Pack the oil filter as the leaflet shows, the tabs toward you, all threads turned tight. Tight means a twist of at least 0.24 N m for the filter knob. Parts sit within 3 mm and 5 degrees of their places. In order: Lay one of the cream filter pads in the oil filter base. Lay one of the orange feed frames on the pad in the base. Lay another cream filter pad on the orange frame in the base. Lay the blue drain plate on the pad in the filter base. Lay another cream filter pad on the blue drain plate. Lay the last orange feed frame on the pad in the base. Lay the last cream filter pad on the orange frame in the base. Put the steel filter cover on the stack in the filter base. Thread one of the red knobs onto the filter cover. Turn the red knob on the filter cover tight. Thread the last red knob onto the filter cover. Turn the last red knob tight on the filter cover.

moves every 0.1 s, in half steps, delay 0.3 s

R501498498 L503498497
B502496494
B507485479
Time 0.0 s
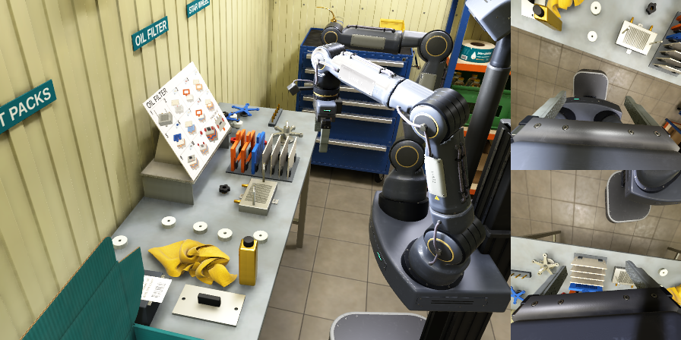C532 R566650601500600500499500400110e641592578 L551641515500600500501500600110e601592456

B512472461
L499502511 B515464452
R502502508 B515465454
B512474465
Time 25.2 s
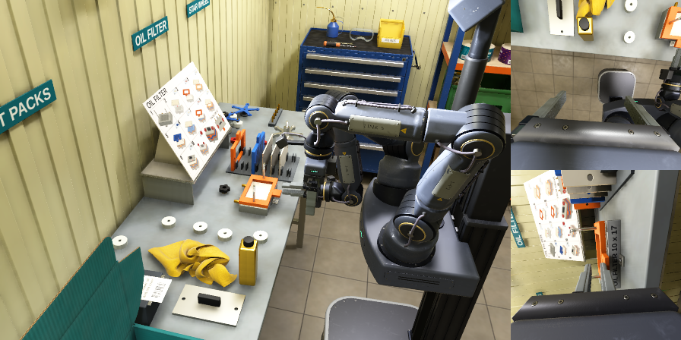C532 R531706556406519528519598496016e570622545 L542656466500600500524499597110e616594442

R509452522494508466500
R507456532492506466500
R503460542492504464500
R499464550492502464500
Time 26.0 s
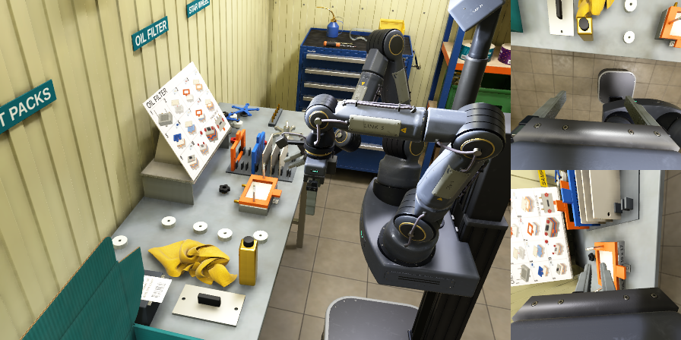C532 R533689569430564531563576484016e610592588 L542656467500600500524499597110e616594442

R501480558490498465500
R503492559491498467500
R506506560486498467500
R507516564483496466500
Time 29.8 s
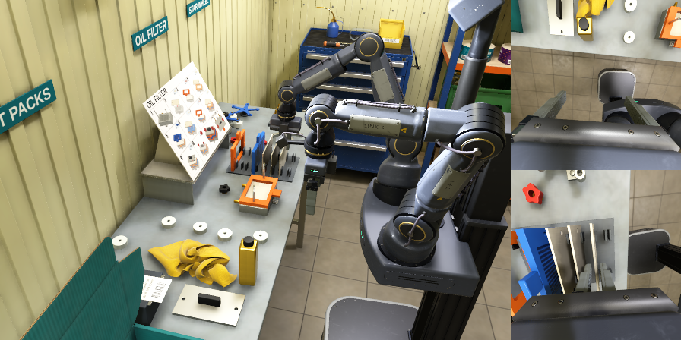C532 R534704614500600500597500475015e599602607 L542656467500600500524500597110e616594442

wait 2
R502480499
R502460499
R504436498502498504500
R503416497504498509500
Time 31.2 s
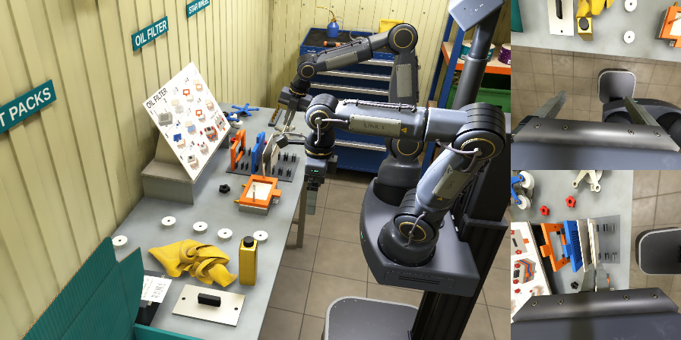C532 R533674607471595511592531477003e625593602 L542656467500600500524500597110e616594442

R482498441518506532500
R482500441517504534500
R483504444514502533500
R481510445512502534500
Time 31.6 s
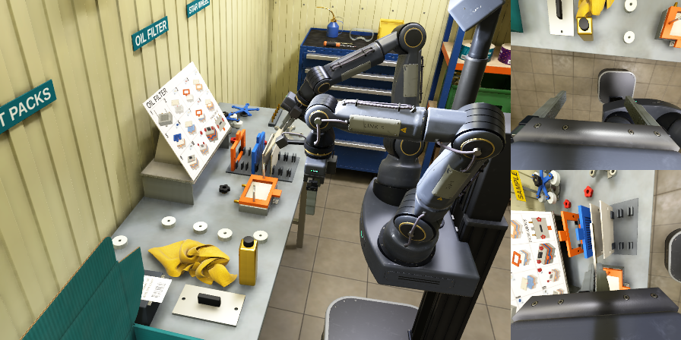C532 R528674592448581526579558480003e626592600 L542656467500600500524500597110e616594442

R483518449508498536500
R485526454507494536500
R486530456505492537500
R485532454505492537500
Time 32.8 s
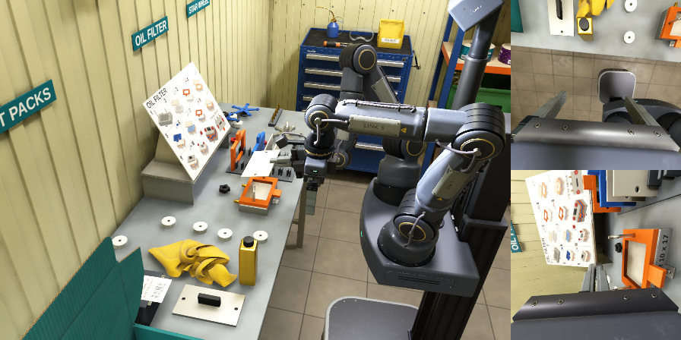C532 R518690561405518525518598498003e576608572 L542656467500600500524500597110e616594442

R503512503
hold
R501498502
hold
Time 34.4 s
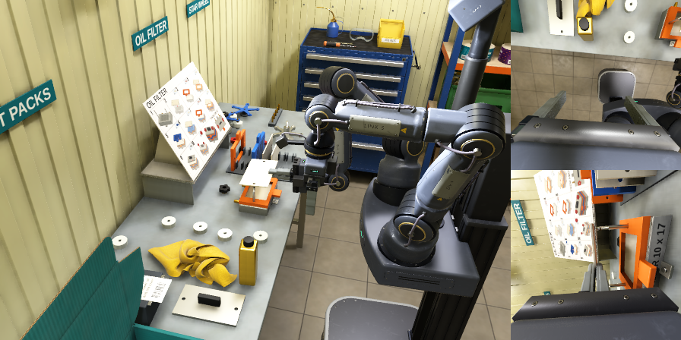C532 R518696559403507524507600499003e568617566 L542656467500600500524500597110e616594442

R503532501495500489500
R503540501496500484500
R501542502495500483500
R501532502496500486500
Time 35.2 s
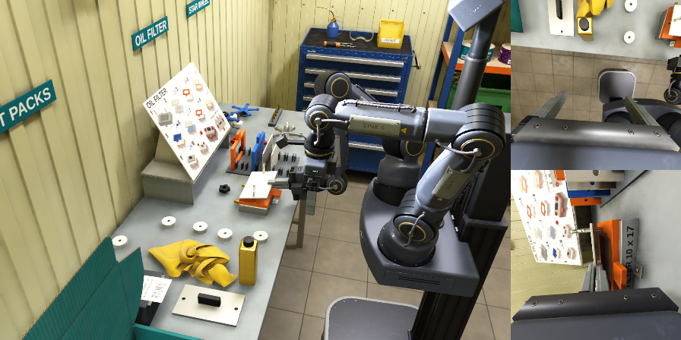C532 R517708559405522524521598495003e565621567 L542656467500600500524500597110e616594442

R503498501500500500510
hold
hold
hold
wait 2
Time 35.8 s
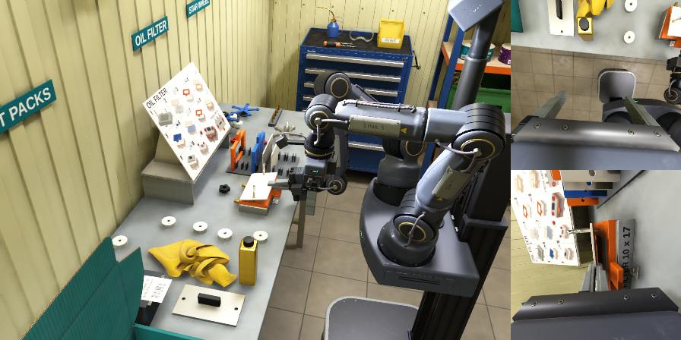C532 R518709559406523524522597495011e565621567 L542656467500600500524500597110e616594442

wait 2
R514500498
R526496495
R533484495500504494500
R532470499498508486500
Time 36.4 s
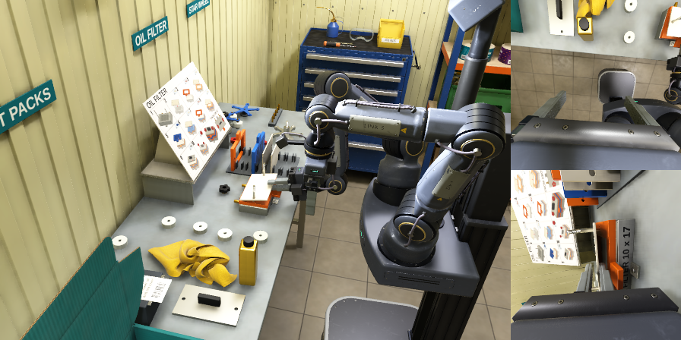C532 R519709559406522524522597495013e565621567 L542656467500600500524500597110e616594442

R525452509497512477500
R517442519497514471508
R507444527496512469500
R497450538493508468500
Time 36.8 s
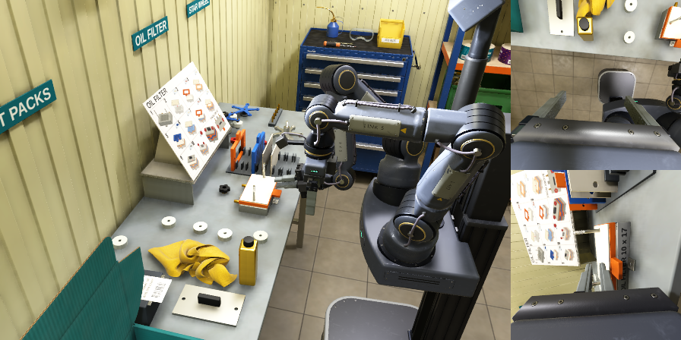C532 R525701559411535530534594492013e574611570 L542656467500600500524499597110e616594442

R486458549492504466500
R480466556492500464500
R478466561492500464500
R480466561492500466500
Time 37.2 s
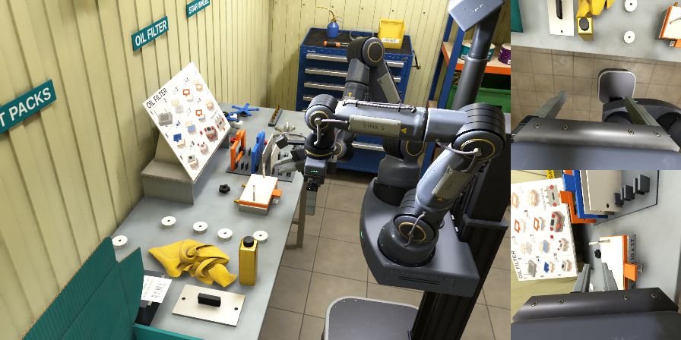C532 R523691568425557532556582485021e595597587 L542656467500600500524499597110e616594442

R479468559491498467500
R480472561490498465500
R481478564490498465500
R485486563488498466500
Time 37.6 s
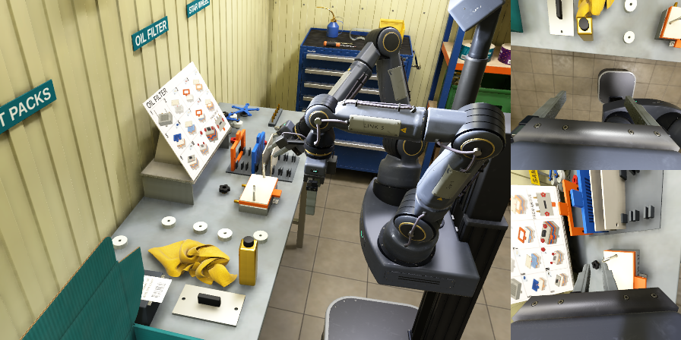C532 R519685580439575528573566481021e608595597 L542656467500600500524500597110e616594442

R489496566486498467500
R489502567487496469500
R488506570484496468500
R488506570484496468500
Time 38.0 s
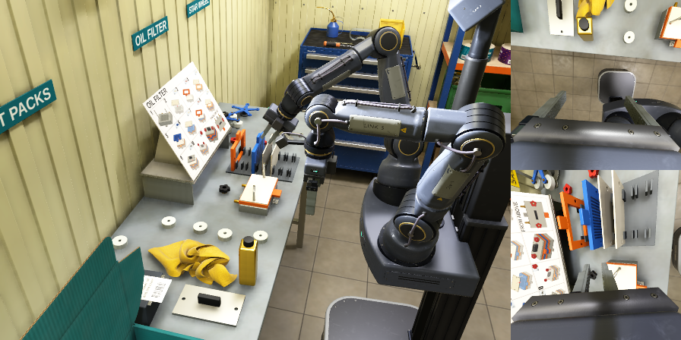C532 R514682596463591519588540476021e606597603 L542656467500600500524500597110e616594442

R489506567485496469500
R490508569485498469500
R490514558487498473500
R493520544490498480500
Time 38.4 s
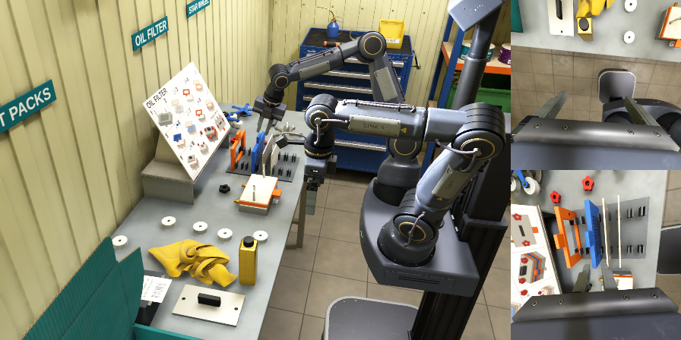C532 R511683609484598508595518475021e597604609 L542656467500600500524500597110e616594442

R498524527495500489500
R500524511
R502514504
R503504501500500500500
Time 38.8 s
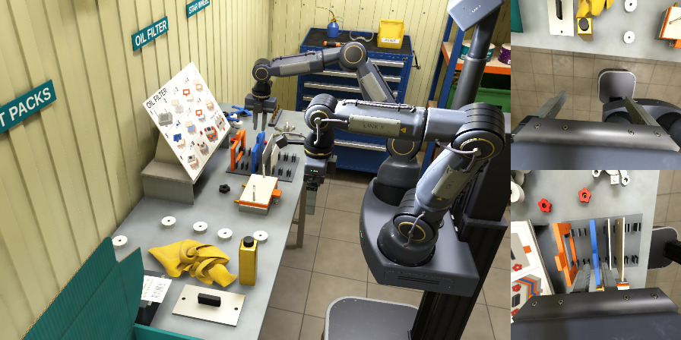C532 R509687619499600499597501475021e587613613 L542656467500600500524500597110e616594441

R502498499
hold
hold
hold
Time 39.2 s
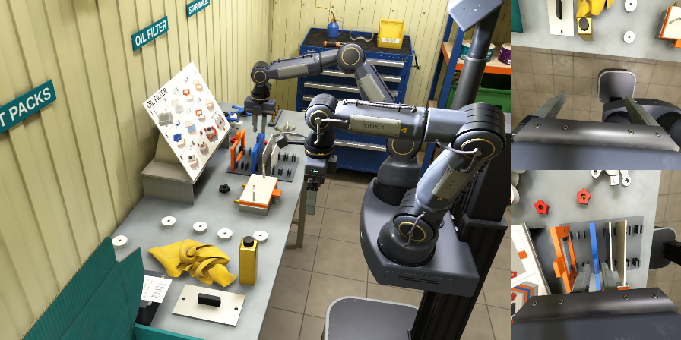C532 R509689620500600499597500475021e586614614 L542656467500600500524500597110e616594441

hold
R503498497
hold
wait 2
R502510499
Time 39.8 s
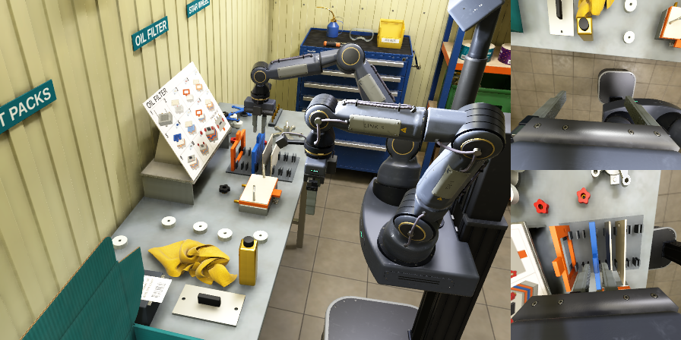C532 R509689620500600499597500475021e586614614 L542656467500600500524500597110e616594442

R502522499502500499500
R502532499
R500536500
R502528499500498500500
R502516499
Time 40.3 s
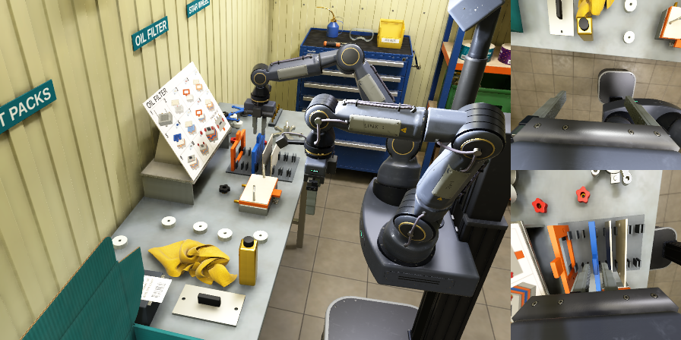C532 R509694619500600500597500475021e585615614 L542656467500600500524500597110e616594442

R502506499
hold
R502498499500500500479
hold
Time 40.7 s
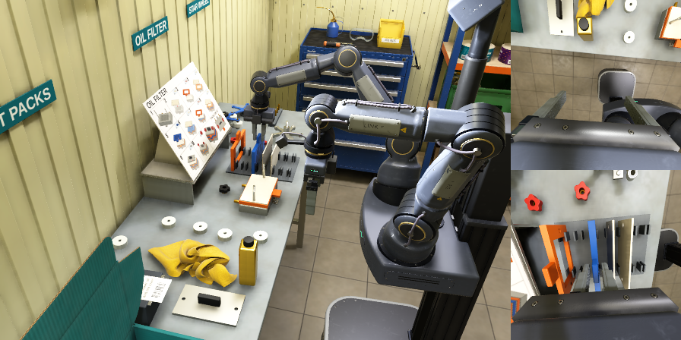C532 R509698619500600500597500476021e584616614 L542656467500600500524500597110e616594442

hold
hold
hold
hold
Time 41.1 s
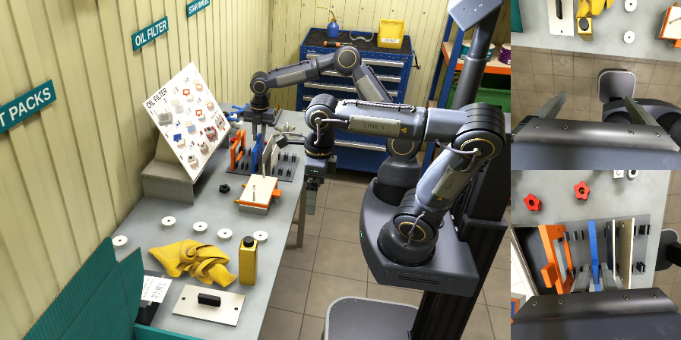C532 R509698619500600500597500476010e584616614 L542656467500600500524500597110e616594442

R503480501
R502458499
R503430497502500504500
R506412493504500509500
R509404490506502519500
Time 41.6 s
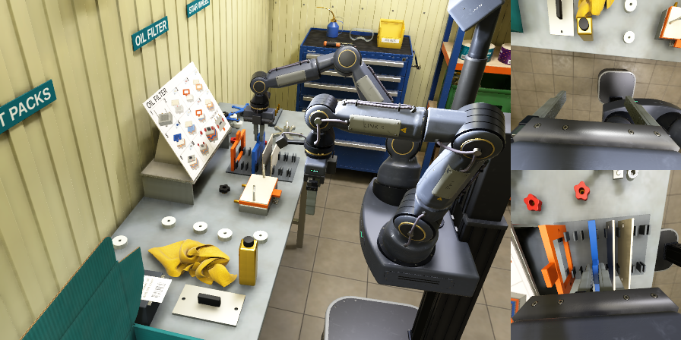C532 R509696620500600500597500476010e585615614 L542656467500600500524500597110e616594442

R513408484508502529500
R513430469512500534500
R511454454515502535500
R508480442516504532500
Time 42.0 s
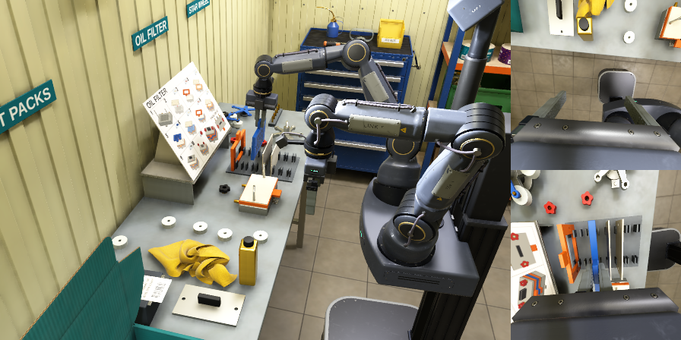C532 R510675617487599505596514476010e596605611 L542656467500600500524500597110e616594441

R507494434518504532500
R508500432518504532500
R508502432516506532500
R508502432516506532500
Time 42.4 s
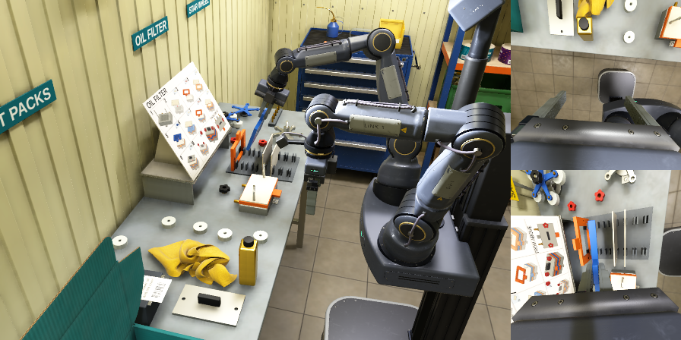C532 R512669607465592516589538477010e610597605 L542656467500600500524500597110e616594442

R509502433516504532500
R509508433515502535500
R512514441512500534500
R513524443510496535500
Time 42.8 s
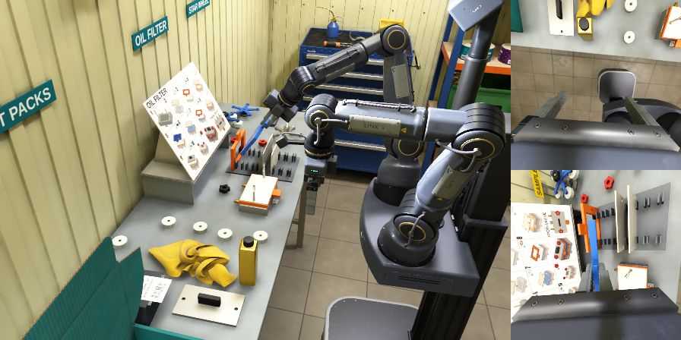C532 R514670590442576530574565481010e614594600 L542656467500600500524500597110e616594442

R511530450507494536500
R514534451505492537500e444512480
R514534451505492537500e428518474
R514534451505492537500e414528460
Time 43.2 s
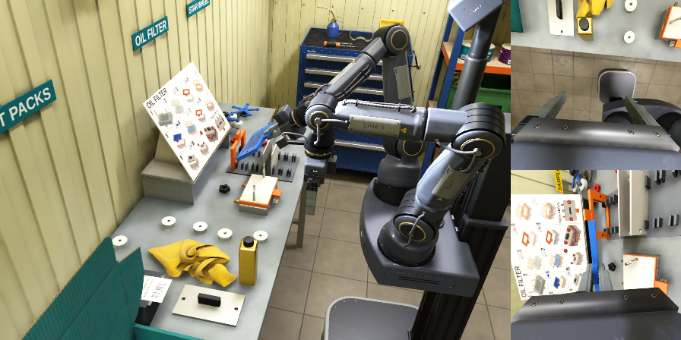C532 R516675579426558534558581488010e609594595 L542656467500600500524500597110e616594442

R515534448505490537500e399540445
R516532450505490537500e394550434
R517534452505492537500e389566423
R514534461504494531500
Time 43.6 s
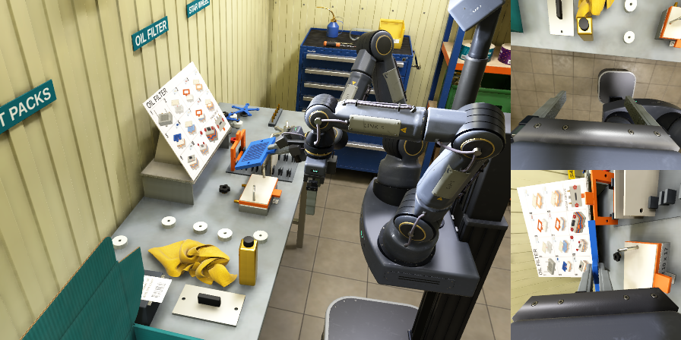C532 R519684567409531529531595495010e591599586 L542656467500600500524500597110e616594442

R513532473504496524500
R509528485503498516500
R505520496502498510500e473534461
R503510501e489516474
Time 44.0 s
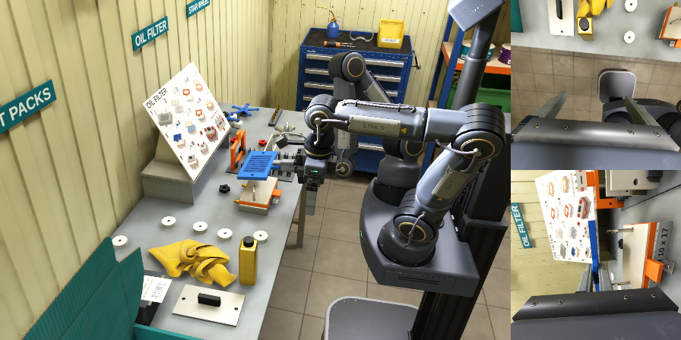C532 R522692557403508525508600499010e570615570 L542656467500600500524500597110e616594442

hold
hold
hold
hold
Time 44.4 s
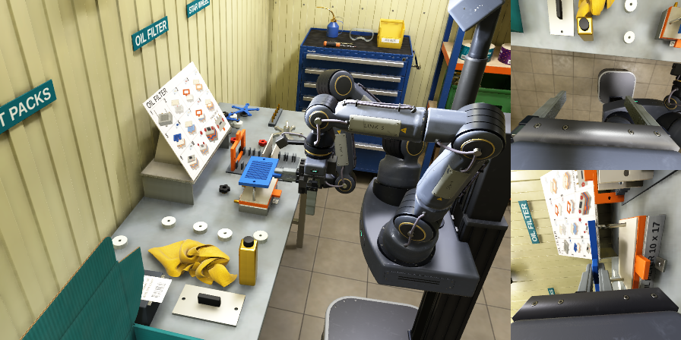C532 R522695557403504524504600500010e566619565 L542656467500600500524500597110e616594442

R501498502
R500498504
R502496504501502502500
hold
R502498499
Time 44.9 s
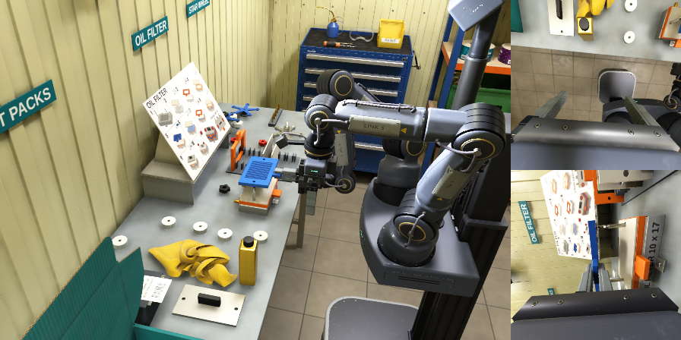C532 R522695557403504524504600500010e567619565 L542656467500600500524500597110e616594442

hold
hold
R504500500499498503500e502500488
Re504500479
R504502500499500503500
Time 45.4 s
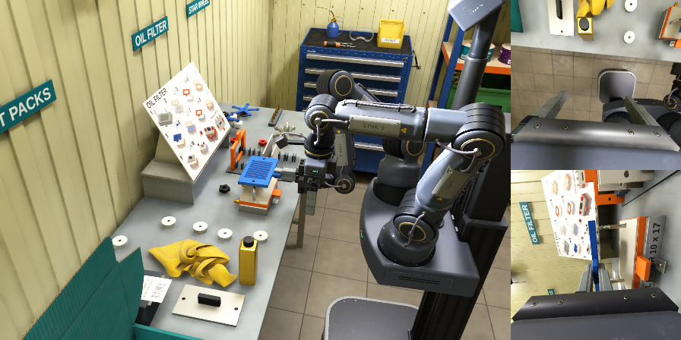C532 R522695557403504525504600500010e566619565 L542656467500600500524500597110e616594442

R503506501e500506478
R503510501e499508472
R503518501500500500500e496512469
R503532501499500498500e493520462
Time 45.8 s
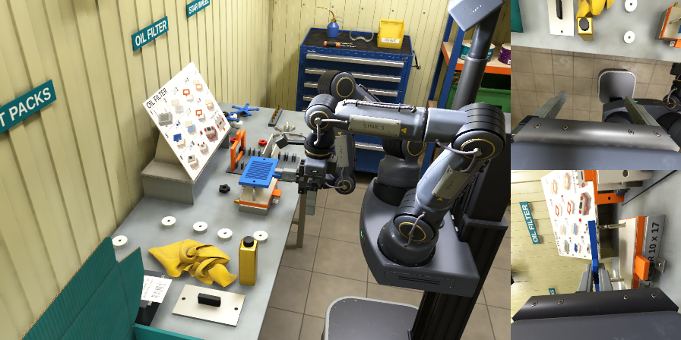C532 R522696557403503524503600499010e567619561 L542656467500600500524500597110e616594442

R503540501498500496500e493526457
R503542501498500494500e492528464
R503536501e485524480
R503524501501500497500e487518490
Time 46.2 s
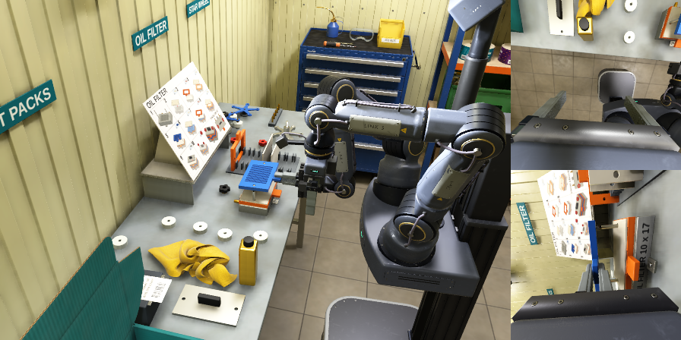C532 R522702557403504524504600499010e566624553 L542656467500600500524500597110e616594442

R503512501499500498500
hold
R503500501500500500500
hold
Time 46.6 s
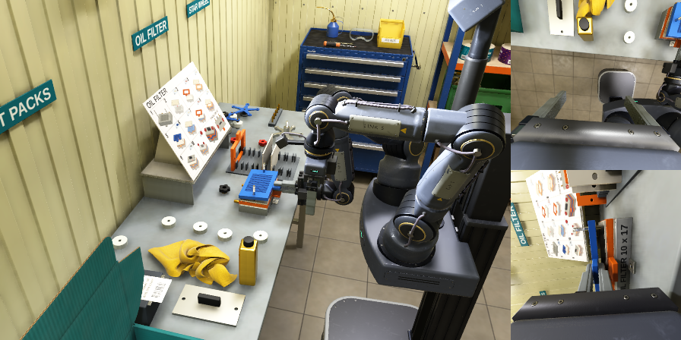C532 R522709557403508524508600498010e564628550 L542656467500600500524500597110e616594442

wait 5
R503498501500500500510
R503498501500500500506
hold
hold
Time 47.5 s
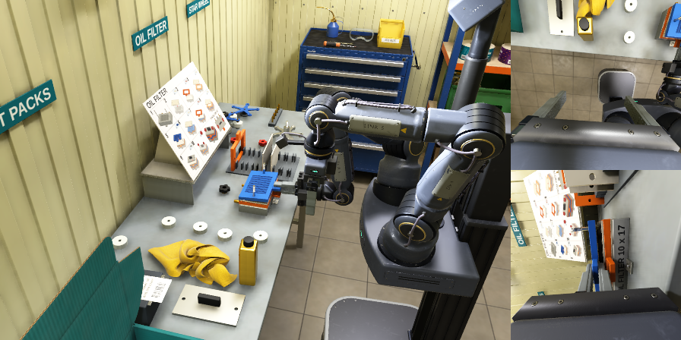C532 R522709557403509524509600498010e564628550 L542656467500600500524500597110e616594442

hold
hold
hold
hold
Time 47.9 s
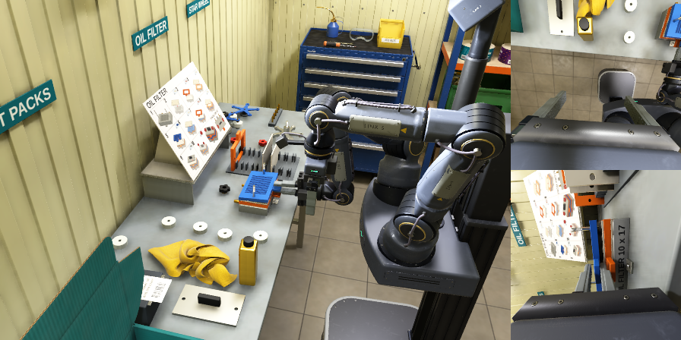C532 R522709557403509524508600498016e564628550 L542656467500600500524500597110e616594442

R516498497e508502477
R530498494e517500458
R540494492499500498500e520492465
R542488496499504492500e520476491
R531472502497508482500
R518460507495510472500
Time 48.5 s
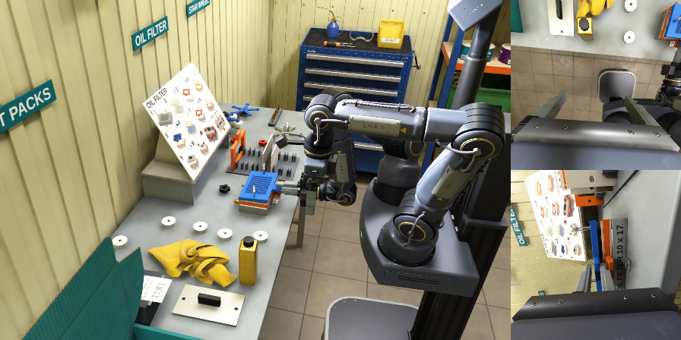C532 R527709556403509524509600498016e567627544 L542656467500600500524500597110e616594442

R512456512495510467500
R511454515494510466500
R509456522494510466500
R504458531492508464500
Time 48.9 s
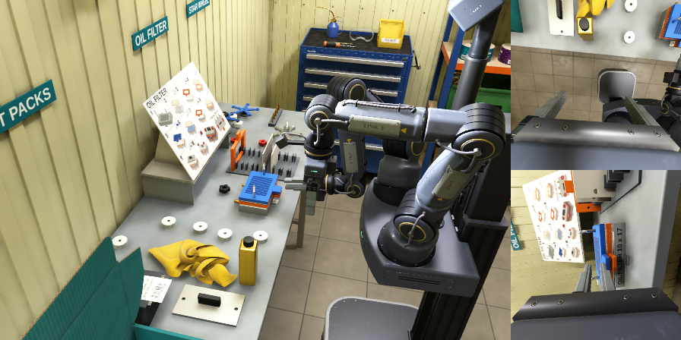C532 R532702556408525529524597494016e578609556 L542656467500600500524499597110e616594442

R496464543492504464500
R489466552492500466500
R488464559492500464500
R488466559492500464500
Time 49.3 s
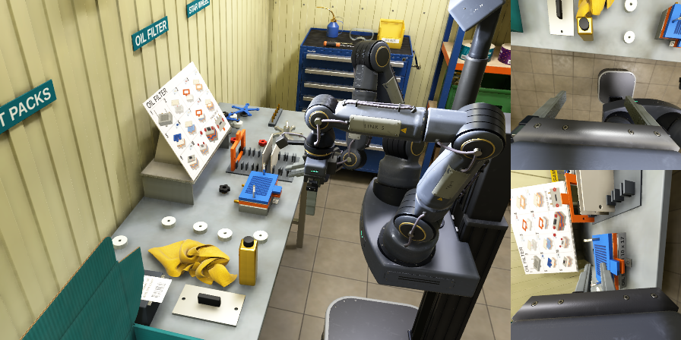C532 R533693563422552533551585487016e599594579 L542656467500600500524499597110e616594442

R490468558490498465500
R492470558490498465500
R491478560490498465500
R492492564490498465500
